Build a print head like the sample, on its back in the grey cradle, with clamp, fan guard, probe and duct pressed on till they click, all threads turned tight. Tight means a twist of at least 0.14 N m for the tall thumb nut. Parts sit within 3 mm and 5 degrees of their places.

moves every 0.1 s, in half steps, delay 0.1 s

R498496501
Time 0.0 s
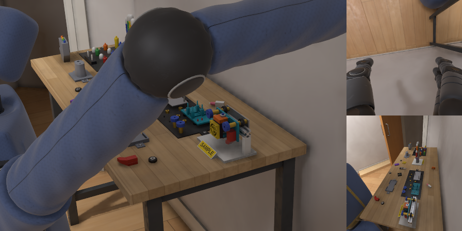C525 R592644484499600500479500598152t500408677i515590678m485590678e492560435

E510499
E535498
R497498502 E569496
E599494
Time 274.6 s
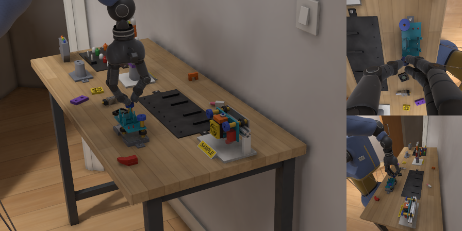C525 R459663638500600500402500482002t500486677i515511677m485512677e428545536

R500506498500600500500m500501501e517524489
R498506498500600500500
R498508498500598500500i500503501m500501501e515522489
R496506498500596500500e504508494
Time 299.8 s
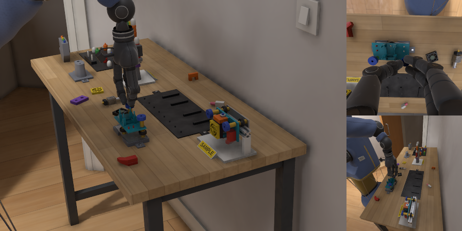C525 R459664637500600500469500595002t500486676i515508676m485514679e430549534

R496490502500506500500i500514505
R498492504500456500500i500512504
R500496502500420500500i500502500e492490502
R500498502500406500500i500494498m500501500
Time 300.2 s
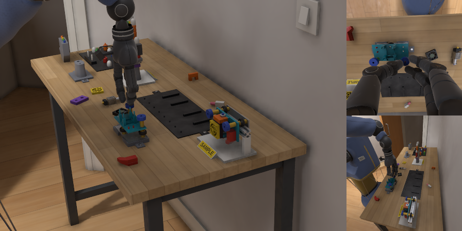C525 R459663637500600500451500587008t500486676i515521681m485512678e429548534

R500496504500404498500i500492497m500501500e492488506
R500496504500404498500
R500496504500404500500e492486508
R500498504498404500500i500498499
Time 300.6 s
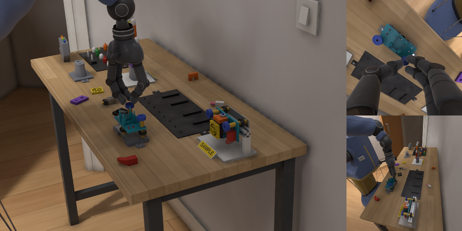C525 R459663637500600500409500541004t500486676i515514679m485513678e428545535

R498498504500404498500e490488508
R496498506500402500500
R496498504500404500500e492488508
R498502504500432500500
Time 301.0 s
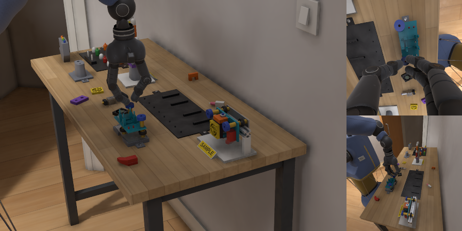C525 R459663638500600500405500470004t500486676i515513678m485513678e425542537

R498510502
R498510500500524498500
R500506498500568498500e512518491
R500506498500592500500i500501501
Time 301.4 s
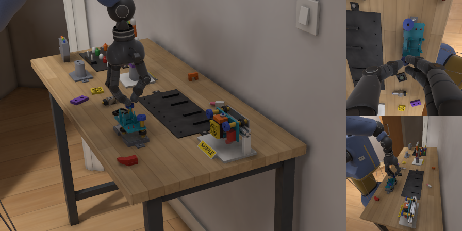C525 R459664638500600500407500464003t500486676i515511677m485512677e425541538

R500506498500600500500m500500501e517524489
R498506498500600500500i500503502
R498506498500600500500m500500502e513520489
R498506498500598500500i500504502
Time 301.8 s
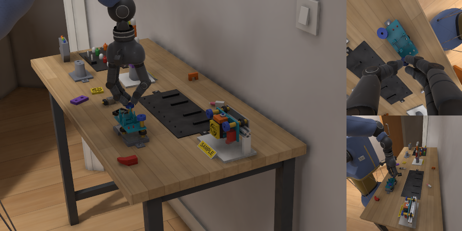C525 R459664637500600500406500535002t500486676i515510677m485512677e428545536

R496506498500598498500e514520491
R496506498498600500500i500504502
R494506498498600500500i500505502e514520495
R496508498500588500500m500501501
